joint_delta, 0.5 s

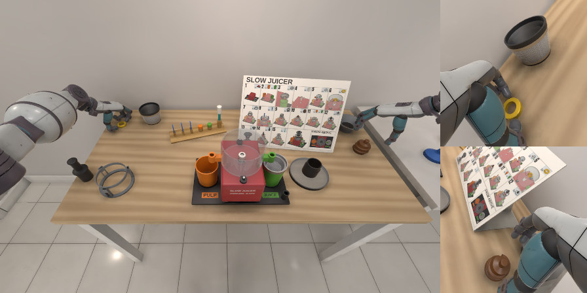R joints 71 63 -41 64 100 -66 -54, 760 -627 106, 0 2 -100, 77 64 1, 95, tips 21 0 153, 34 115 155, 9 116 155. L joints 88 40 -67 35 103 -50 -51, 929 501 -1, 0 -1 -100, -86 51 0, 29, tips 24 -24 134, 25 -92 135, 9 -54 93. Torso joints 465. Base. Head 0 48. Camera 202 -1 642, 67 0 -74, 0 -100 0

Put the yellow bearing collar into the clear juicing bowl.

R501500500500499500501501t500500500i500500500m500500500 L500498499496499499499487t500490500i501510501m500500500 B500500500 E500500
